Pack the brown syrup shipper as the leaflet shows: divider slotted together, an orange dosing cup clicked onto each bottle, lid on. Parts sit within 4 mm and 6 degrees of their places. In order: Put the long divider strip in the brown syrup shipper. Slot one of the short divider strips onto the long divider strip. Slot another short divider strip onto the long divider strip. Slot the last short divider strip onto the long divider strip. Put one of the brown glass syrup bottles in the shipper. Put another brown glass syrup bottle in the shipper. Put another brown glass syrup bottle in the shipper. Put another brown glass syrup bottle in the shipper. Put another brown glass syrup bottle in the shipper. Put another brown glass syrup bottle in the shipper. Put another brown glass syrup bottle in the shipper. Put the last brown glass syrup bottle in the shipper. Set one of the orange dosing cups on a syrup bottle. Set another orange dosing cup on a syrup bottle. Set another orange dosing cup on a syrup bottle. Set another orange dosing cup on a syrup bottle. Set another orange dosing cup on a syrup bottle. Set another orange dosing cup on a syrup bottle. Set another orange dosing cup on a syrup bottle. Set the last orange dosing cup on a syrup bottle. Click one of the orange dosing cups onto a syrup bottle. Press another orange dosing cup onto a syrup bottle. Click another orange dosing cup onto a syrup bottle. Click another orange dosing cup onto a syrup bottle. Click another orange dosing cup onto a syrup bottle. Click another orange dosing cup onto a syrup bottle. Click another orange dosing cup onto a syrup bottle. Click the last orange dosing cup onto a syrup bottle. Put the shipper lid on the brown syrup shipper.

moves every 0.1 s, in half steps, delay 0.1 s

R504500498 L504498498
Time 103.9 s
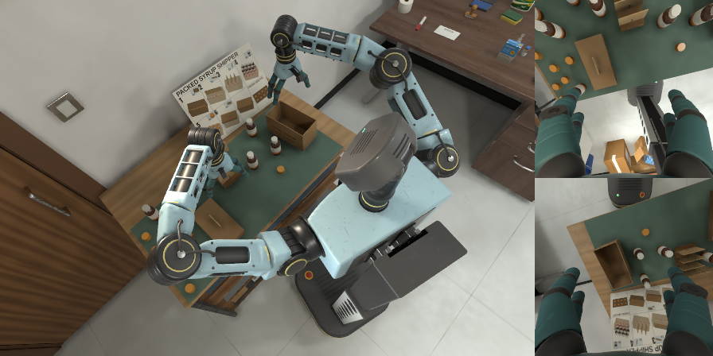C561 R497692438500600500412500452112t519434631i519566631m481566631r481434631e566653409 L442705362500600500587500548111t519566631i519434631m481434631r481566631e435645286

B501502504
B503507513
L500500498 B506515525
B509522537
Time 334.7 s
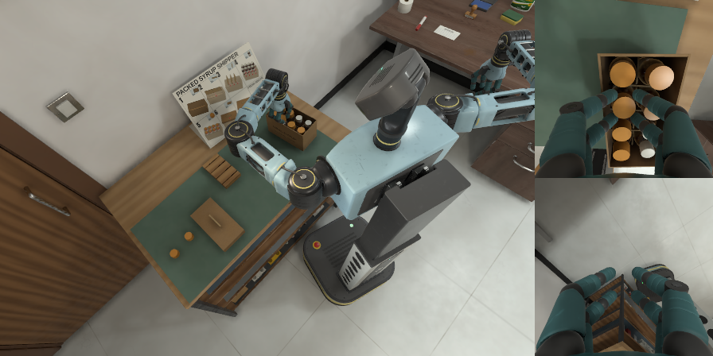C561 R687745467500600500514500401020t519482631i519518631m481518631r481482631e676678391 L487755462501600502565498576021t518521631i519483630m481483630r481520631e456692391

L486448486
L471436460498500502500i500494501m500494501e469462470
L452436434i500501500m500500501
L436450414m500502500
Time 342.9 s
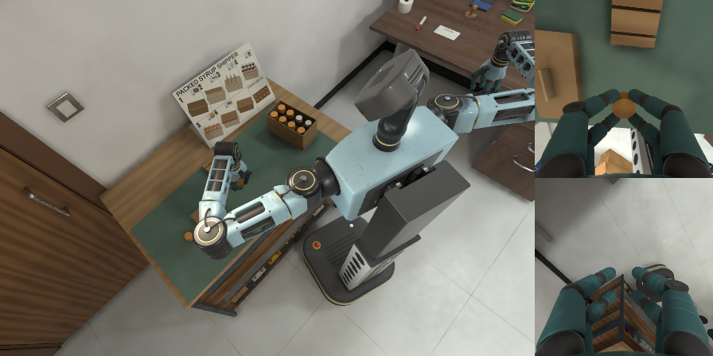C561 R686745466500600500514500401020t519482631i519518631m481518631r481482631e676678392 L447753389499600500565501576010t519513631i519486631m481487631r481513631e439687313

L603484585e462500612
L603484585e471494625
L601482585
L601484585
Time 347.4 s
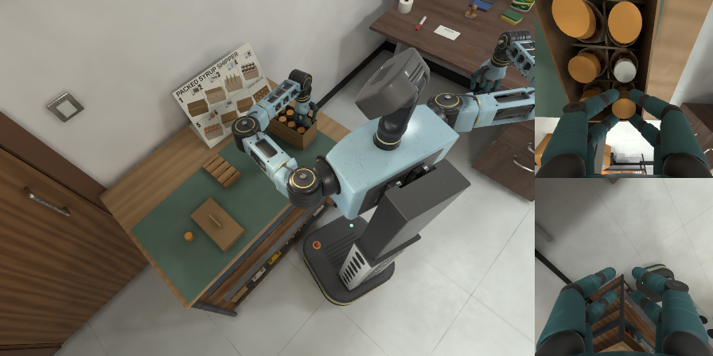C561 R686745467500600500514500401020t519482631i519518631m481518631r481482631e676678391 L514754453511599496565496576011t519514631i519486631m481487631r481514631e461692395

L500500496
L498500496503500506500
hold
hold
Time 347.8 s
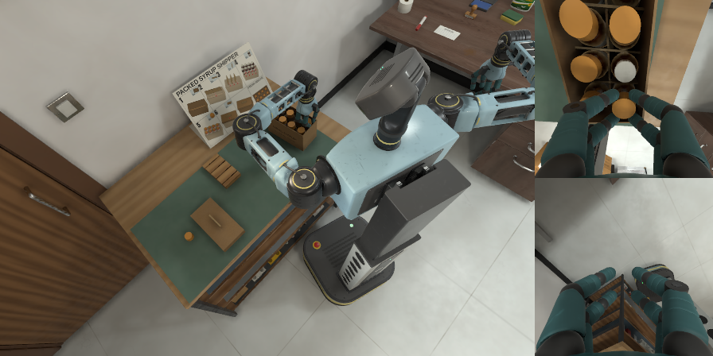C561 R686745466500600500514500401020t519482631i519518631m481518631r481482631e676678391 L514755453503600499565498576011t519514631i519486631m481487631r481514631e462691396

hold
L498498498t500498499i501505498m501505498r501496499
L498498500t500499500i500502500m500502500r500499500
L494498503t500501500i500499500m500499500r500501500
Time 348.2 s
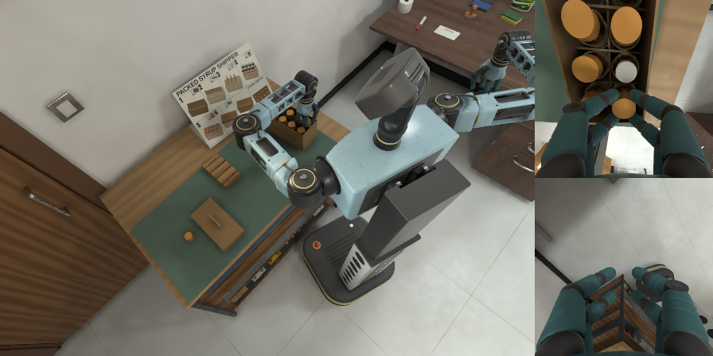C561 R686745466500600500514500401020t519482631i519518631m481518631r481482631e676678391 L514755453503600500565498576011t519514631i519486631m481487631r481514631e462691396

L489498505t500503500i500496500m500496500r500503500
L489498505t500505500i500495500m500495500r500505500
L492492501t500506500i500494500m500493500r500506500
L492470497t500504500i500496500r500506500
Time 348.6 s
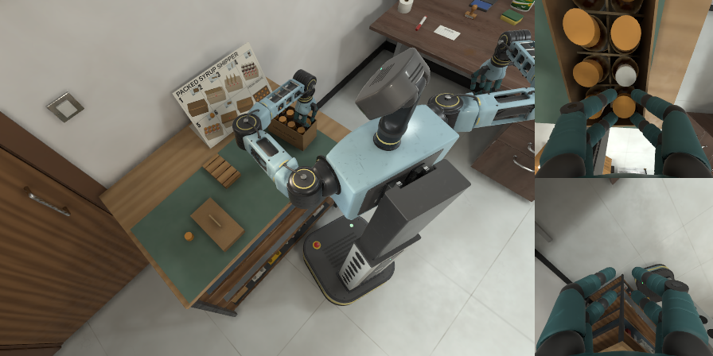C561 R686745466500600500514500401020t519482631i519518631m481518631r481482631e676678391 L512754454503600500565498576021t519519631i519481631m481482631r481519631e462691396

L487446488500500502500m500497500r500503500
L466436466
L443438439500500504500r500499500
L421454420
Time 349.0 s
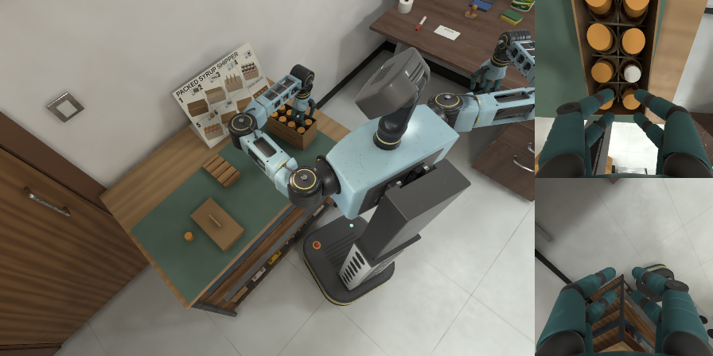C561 R687746467500600500515500401020t519482631i519518631m481518631r481482631e676678391 L507744450501600500565499576025t519521631i519479631m481479631r481522631e456686391

L410468411
L404484408
L404492408498500502500e436490394
L406500408
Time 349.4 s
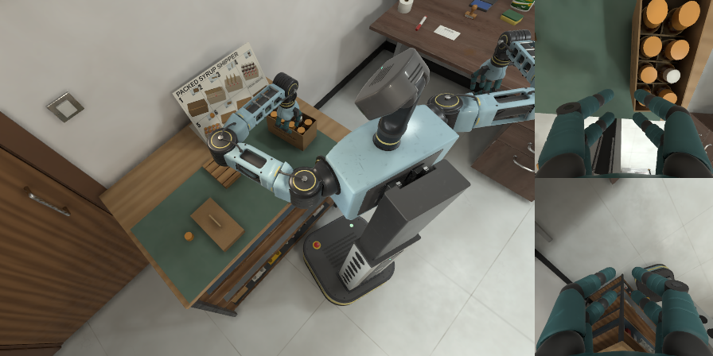C561 R686745466500600500514500401020t519482631i519518631m481518631r481482631e676678391 L492740436501600501565499576025t519521631i519479631m481479631r481521631e445684378

L407504406
L407506406
L405510404
L405514406
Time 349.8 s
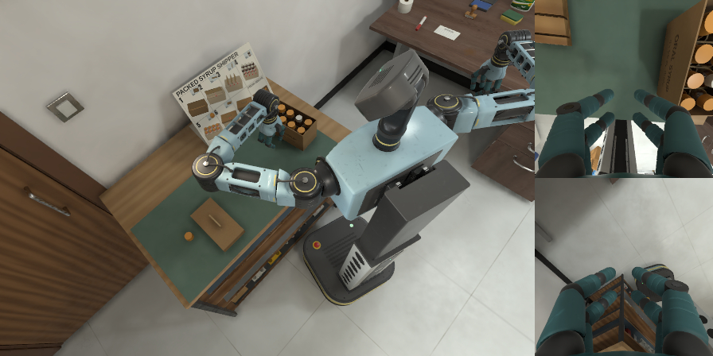C561 R686745466500600500514500401020t519482631i519518631m481518631r481482631e676679391 L475741420500600501565499576025t519521631i519479631m481479631r481521631e436684357

L405514406
L406516408
L407516406
L407518406
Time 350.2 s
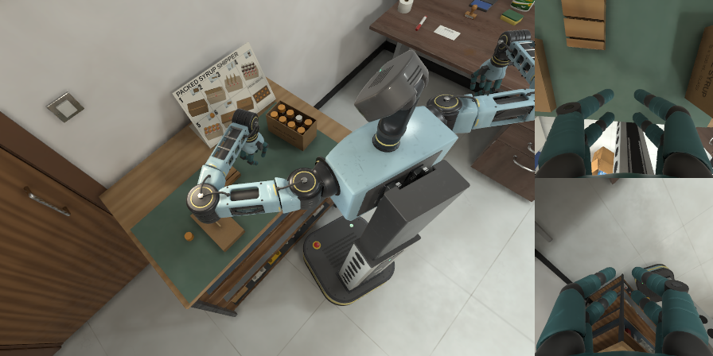C561 R686745466500600500514500401020t519482631i519518631m481518631r481482631e676679391 L458743404501600501565499576025t519521631i519479631m481479631r481521631e434686334

L407518406
L406520408
L406522408
L406522408
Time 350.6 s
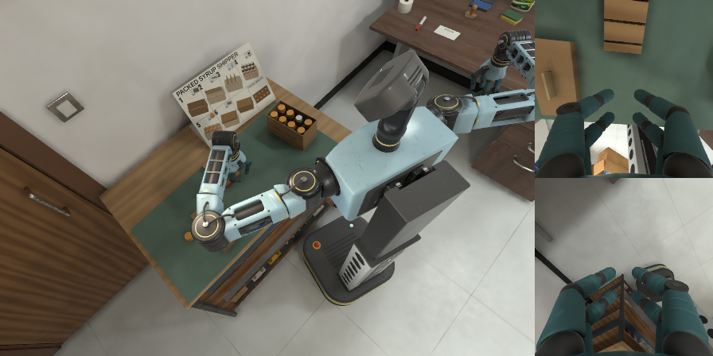C561 R686745466500600500514500401020t519482631i519518631m481518631r481482631e676679392 L441747388501600501565499576025t519521631i519479631m481479631r481521631e439687314

L406522408
L406522408
Re500500498 L406524408e534502456
L408524410e531502463
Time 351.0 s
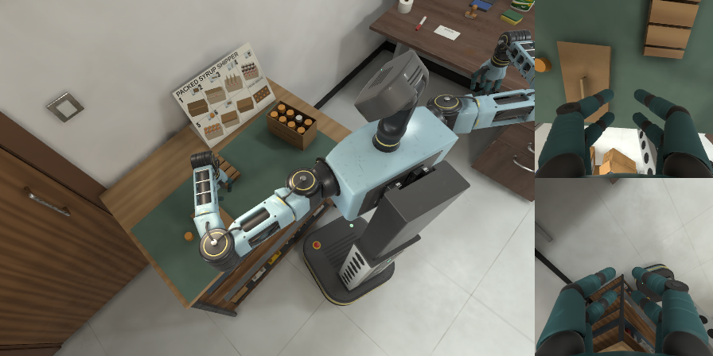C561 R686745466500600500514500401020t519482631i519518631m481518631r481482631e676679391 L424751372501600500565499576025t519521631i519479631m481479631r481521631e446686301

L408526410e521504476
L408530410e516502482
L408534412e509500489
L410536415e502500498
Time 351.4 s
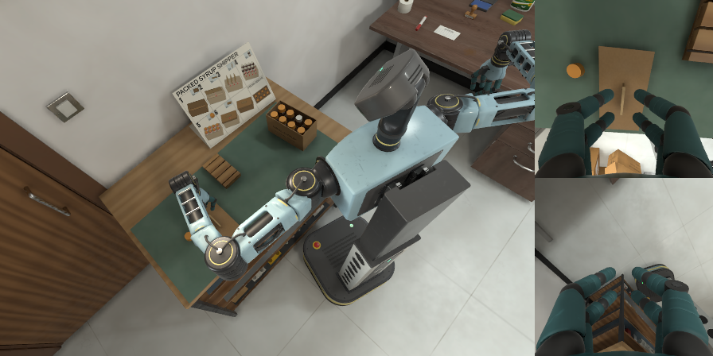C561 R686745466500600500514500401020t519482631i519518631m481518631r481482631e676678392 L405756355501600500565499576025t519521631i519479631m481479631r481521631e451687295

L413540419e497504506
L426542429
L440544442
L460538461
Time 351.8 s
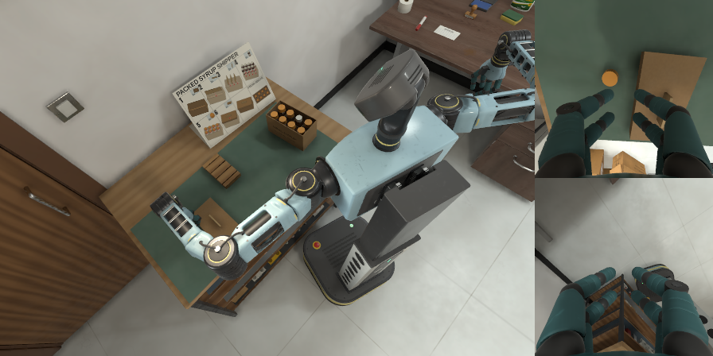C561 R686745466500600500514500401020t519482631i519518631m481518631r481482631e676678392 L393763343501600500565499576025t519521631i519479631m481479631r481521631e450688296

L478532479
L491520491
hold
hold
